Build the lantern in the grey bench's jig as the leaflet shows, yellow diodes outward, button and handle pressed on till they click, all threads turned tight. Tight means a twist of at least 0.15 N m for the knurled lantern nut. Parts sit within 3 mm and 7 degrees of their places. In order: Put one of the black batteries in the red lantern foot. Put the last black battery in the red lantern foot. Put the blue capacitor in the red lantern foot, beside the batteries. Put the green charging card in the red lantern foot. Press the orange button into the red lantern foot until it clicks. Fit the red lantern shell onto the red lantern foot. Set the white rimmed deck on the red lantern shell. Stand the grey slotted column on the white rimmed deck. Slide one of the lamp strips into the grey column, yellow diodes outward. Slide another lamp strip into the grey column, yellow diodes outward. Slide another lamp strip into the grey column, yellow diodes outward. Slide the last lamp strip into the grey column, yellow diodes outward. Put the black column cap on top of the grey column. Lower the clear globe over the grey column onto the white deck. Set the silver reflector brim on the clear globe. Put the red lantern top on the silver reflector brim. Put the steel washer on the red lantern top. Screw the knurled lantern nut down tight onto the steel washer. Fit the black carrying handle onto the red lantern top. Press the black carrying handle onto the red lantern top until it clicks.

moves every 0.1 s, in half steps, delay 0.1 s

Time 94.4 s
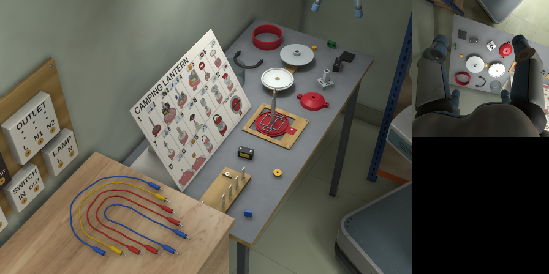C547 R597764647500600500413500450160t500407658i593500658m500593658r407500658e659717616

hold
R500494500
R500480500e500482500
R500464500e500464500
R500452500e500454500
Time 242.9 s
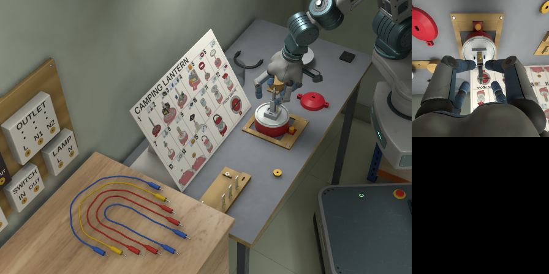C547 R545807585478597507405480477059t500473657i527500658m500551658r449500657e617708606

R465486433502500498500
R450500408
R441514391501500496500e424536431
R440520387e420540423
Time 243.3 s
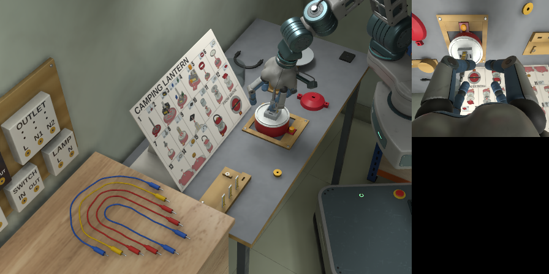C547 R538805573479598508405481477059t500473657i527500658m500551658r449500657e608709599

R440522389502500498500e419540418
R438522386502498498500e421542413
R438524386501498496500
R440522389
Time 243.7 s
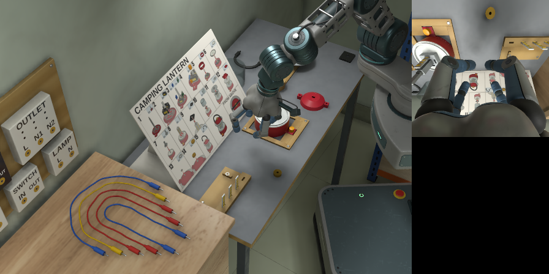C547 R526809549483598509404485476059t500473657i527500658m500551658r449500657e591718582

R441520395500500498500
R447518404
R460514428
R475510454
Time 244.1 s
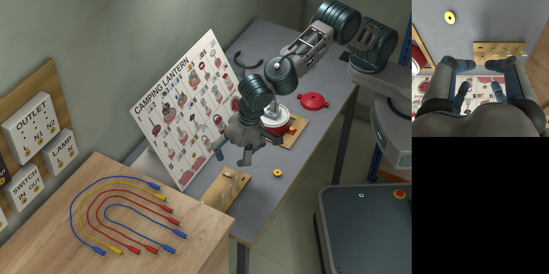C547 R514813527486599509404488476059t500473657i527500658m500551658r449500657e577728564

R488502482
R497500496500498500500
hold
hold
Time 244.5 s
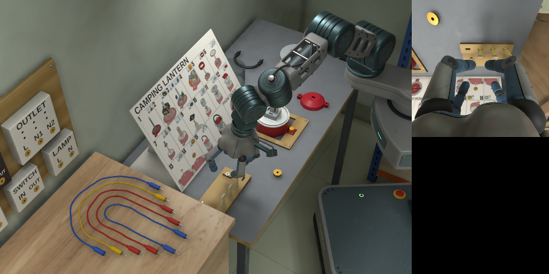C547 R510815521485598509404488476059t500473657i527500658m500551658r449500657e573731558

hold
hold
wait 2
R500514500
R500528500500502502500
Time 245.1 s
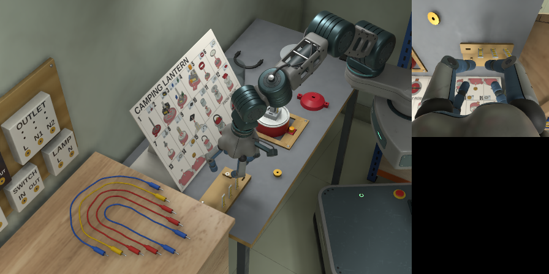C547 R510815521485598509404488475059t500473657i527500658m500551658r449500657e574731558

R500540500
R500542500
R500534500
R500524500e498518502
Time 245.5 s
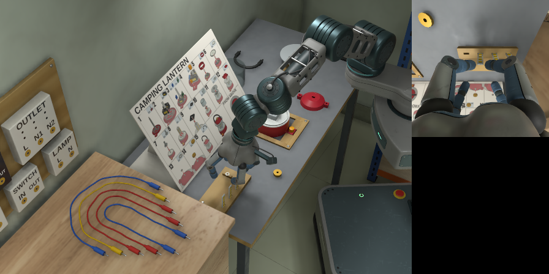C547 R510823521485598510404487476059t500473657i527500658m500551658r449500657e573734557

Re498512500
hold
hold
R500500500
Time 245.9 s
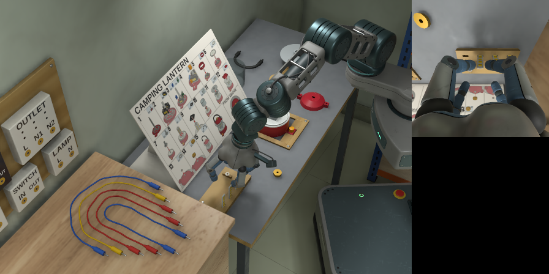C547 R510825521485598510404487476059t500473657i527500658m500551658r449500657e572736557

hold
hold
Rt500507500i493500500
hold
hold
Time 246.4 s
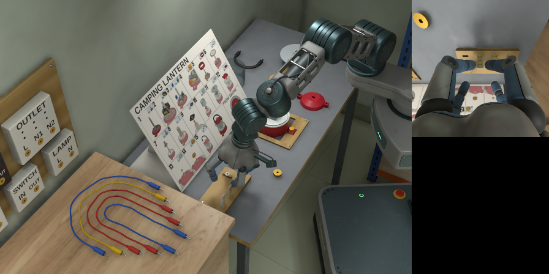C547 R510825521485598510404487476058t500474657i526500658m500551658r449500657e572736557

hold
Rt500503500i496500499
Rt500504500i495500498
Ri493500497
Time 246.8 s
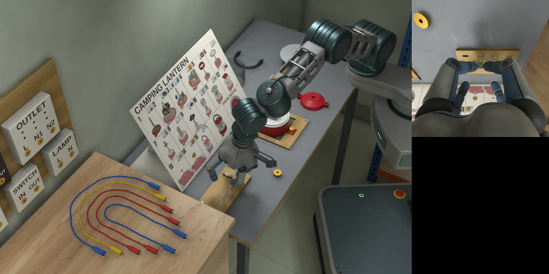C547 R510825521485598510404487476053t500479658i521500658m500551658r449500657e572736557

Rt500505498i493500497
Ri492500496
Rt500504496i491500496
hold
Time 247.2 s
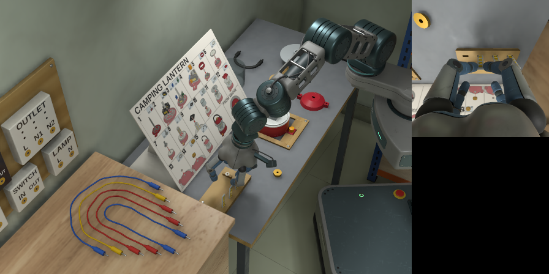C547 R510825521485598510404487476052t500481658i521500658m500551658r449500657e572736557

hold
hold
R500492500
R500482500
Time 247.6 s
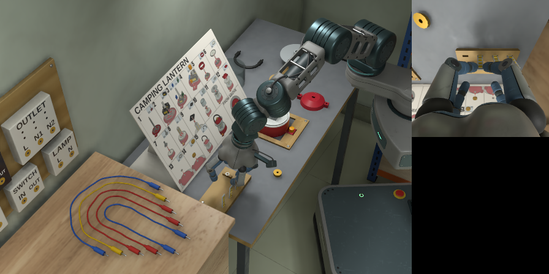C547 R510825521485598510404487476052t500480656i520500657m500551658r449500657e572736557

R500474500
R503470504500502500500
R509454517498512500500
R518442533498526502500
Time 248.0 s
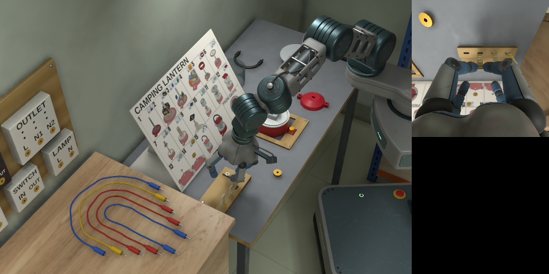C547 R511820521485598510404487476052t500480656i520500657m500551658r449500657e573734558

R534444563497544505500
R549456584495558507500
R557466597496568509500
R557474597498572509500
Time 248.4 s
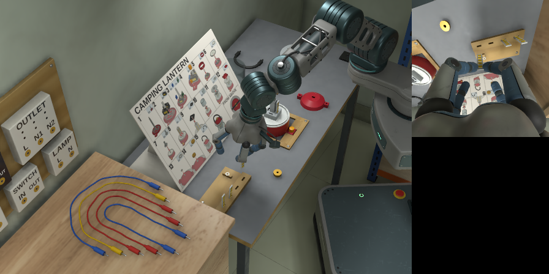C547 R517810533484598511402483505052t500480656i520500657m500551658r449500657e581725568

R557480595500574508500e555474557
R555480596500576508500e553482553
R557478599501576508500
R557480597503574507500
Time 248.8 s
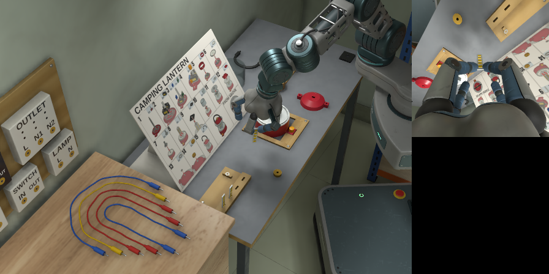C547 R529805553484597518420477555052t500480656i520500657m500551658r449500657e593719581

R555484597503570507500
R555490597505566507500
R549510584505554505500
R536532562505540503500
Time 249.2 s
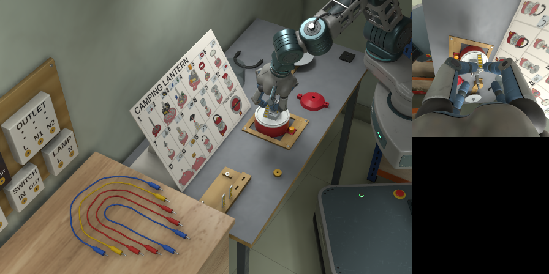C547 R541801574490596527458472586052t500480656i520500657m500551658r449500657e603714591

R519540535504524501500
R507534513
R500518500
R500506500
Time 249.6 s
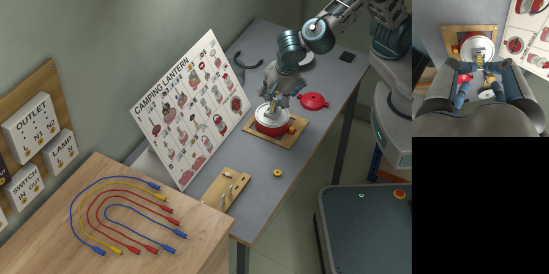C547 R546808583494595531477469592052t500480656i520500657m500551658r449500657e605715593

hold
R500500500
hold
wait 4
R500504498505500503500
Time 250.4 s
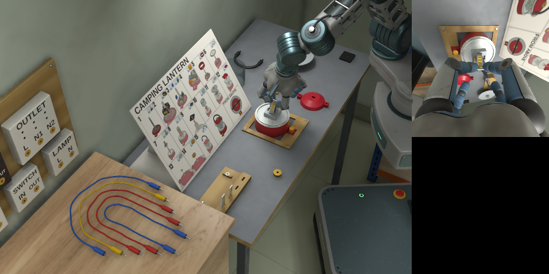C547 R546809583494595531476469592052t500480656i520500657m500551658r449500657e605715593

R499506496509500506500
R501506496509500506500
R502504498
R502504502
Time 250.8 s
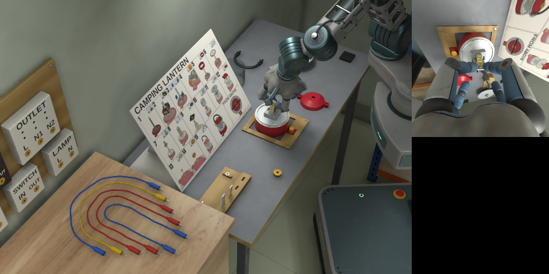C547 R546809582491593535477464590052t500480656i520500657m500551658r449500657e605715591

R502504500
R502504500498500498500
R498504502495498495500
R493504507492500487500t500500502i501500500
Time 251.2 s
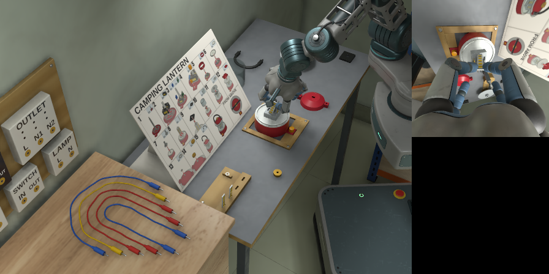C547 R546810582491593535478464590052t500480656i520500657m500551658r449500657e605716590

R488504510486500482500t500500503i501500501
R486504513482500481500t500500504
R487504515482500481500
R491500508490500488500t500502500i497500500
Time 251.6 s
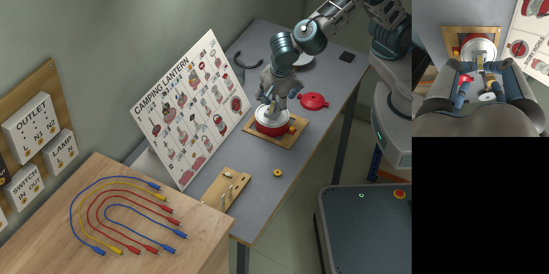C547 R545811584500596527474474593053t500479660i522500658m500551658r449500657e602716594

Rt500503496i495500499
hold
hold
Rt500500499i499500498
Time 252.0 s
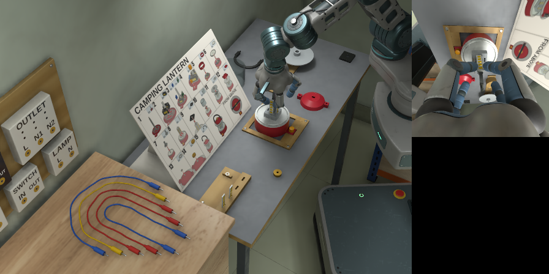C547 R544811585506597522473480594052t500480658i521500659m500551658r449500657e599717596

Rt500501499i499500497
Rt500502499
Rt500503499i497500497
Rt500504499i496500498
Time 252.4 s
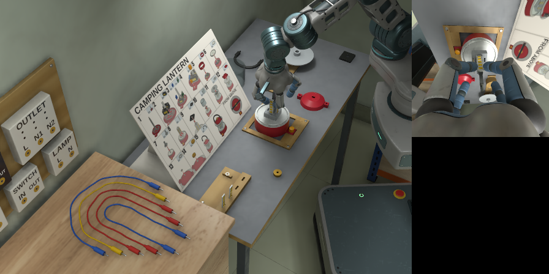C547 R544811585506597522473480594053t500479657i522500657m500551658r449500657e599717596

Rt500504499i494500499
hold
hold
hold
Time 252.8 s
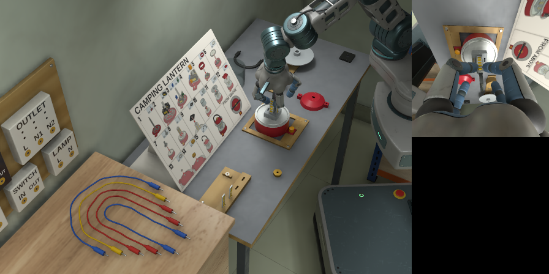C547 R544811585506597522473480594051t500481657i519500657m500551658r449500657e599717596

hold
hold
hold
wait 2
R500498500
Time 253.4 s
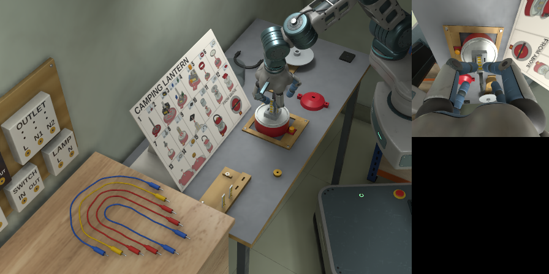C547 R544811585506597522473480594051t500481657i520500657m500551658r449500657e599717596

R500496500t500499500i501500500
R500494500
R500492500t500499500i500500501
Rt500501499i499500500
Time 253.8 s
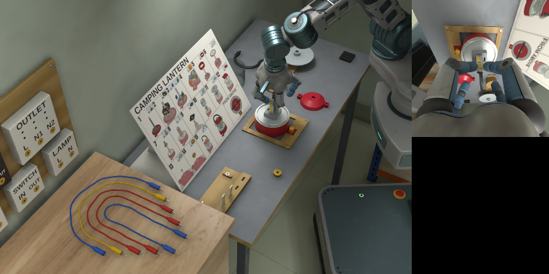C547 R544810585506597522473480594053t500479658i521500658m500551658r449500657e600717596

Rt500502499i497500500
Rt500503499i496500499
hold
hold
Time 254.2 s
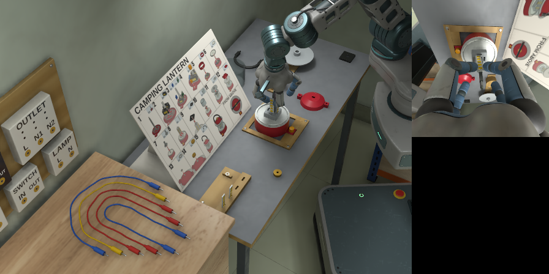C547 R544809585506597522473480594052t500480657i520500658m500551658r449500657e600717596

hold
Rt500501500i499500499
Ri499500498
Ri499500497
Ri498500497
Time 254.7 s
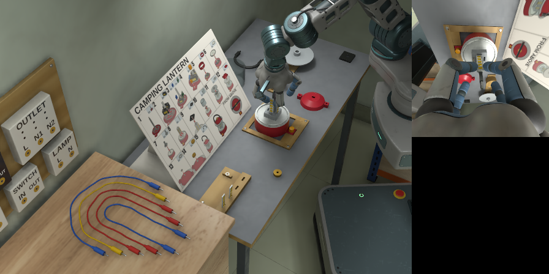C547 R544809585506597522473480594053t500479658i521500658m500551658r449500657e600717596

Rt500502499i497500498
Rt500502499i497500499
R502500500503500504500
R504500497506500511500
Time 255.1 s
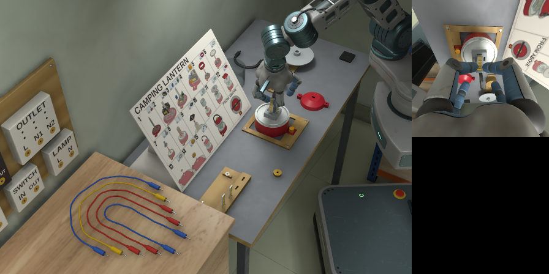C547 R544809585505597522473480594051t500481657i519500656m500551658r449500657e600717596

R507502493511502516500
R511502492516502517500
R509502492516502517500
R507502493513500516500
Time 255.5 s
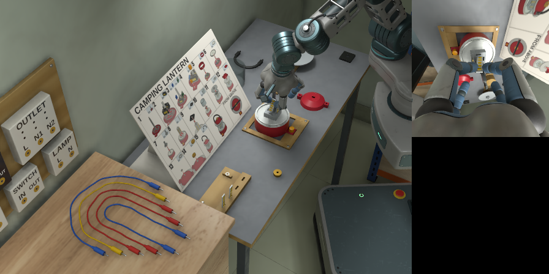C547 R545810584495595531476469592051t500481657i519500656m500551658r449500657e603716593

R505500495508500511500
hold
R500500500
hold
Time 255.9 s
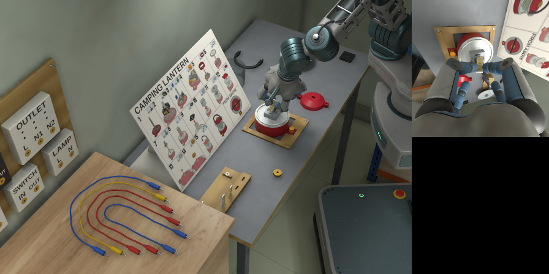C547 R546810583489593535479463591051t500481657i519500656m500551658r449500657e605715591

hold
hold
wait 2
R498502500495500493500
R494506501492500487500
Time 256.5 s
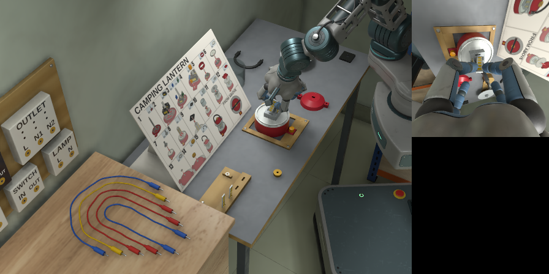C547 R546810583490593535478464591051t500481657i519500656m500551658r449500657e605715591

R494506503492500489500
R500506500
R504504499
R504504499
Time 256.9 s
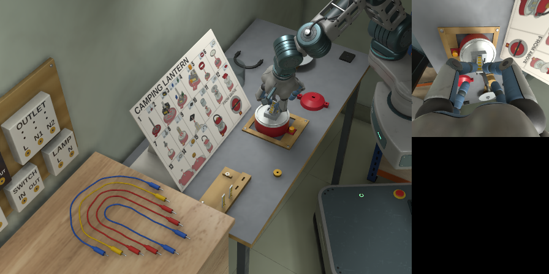C547 R545811583495595531476469592051t500481657i519500656m500551658r449500657e603716592

R500504500498500498500
R498504500495500497500
R493502505492500489500e490512510
R489502508486500482500
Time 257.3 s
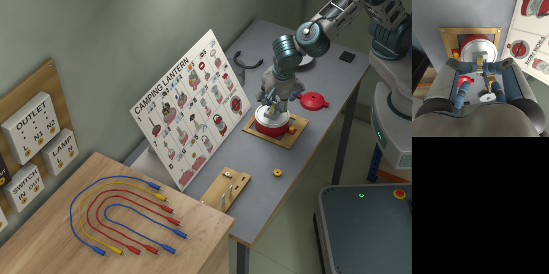C547 R545812583497596529476472593051t500481657i519500656m500551658r449500657e603716593

R488502510482500481500
R488502510482500481500
R493500507
R497500505
